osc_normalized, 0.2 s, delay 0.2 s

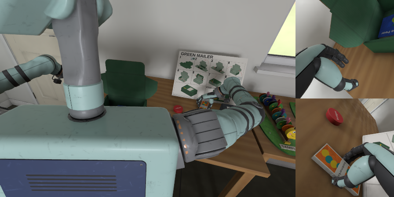R 567 -481 772, 0 0 -100, 49 87 0, 42, tips 13 15 105, 17 67 105, 4 73 105. L 548 232 904, 14 -6 -99, -69 71 -14, 40, tips 13 -13 104, 18 -65 105, 4 -65 105. Base. Camera -127 -108 1323, 81 -2 -58, -1 -100 3

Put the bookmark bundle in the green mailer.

[0.000, 0.000, 0.000, 0.000, 0.000, 0.000, 0.05, -0.005, -0.066, 0.014, 0.001, 0.045, 0.004, 0.000, 0.043, 0.008, 0.000, 0.000, 0.000, 0.000, 0.000, 0.000, 0.00, 0.000, 0.000, 0.000, 0.000, 0.000, 0.000, 0.000, 0.000, 0.000, 0.000, 0.000, 0.000]
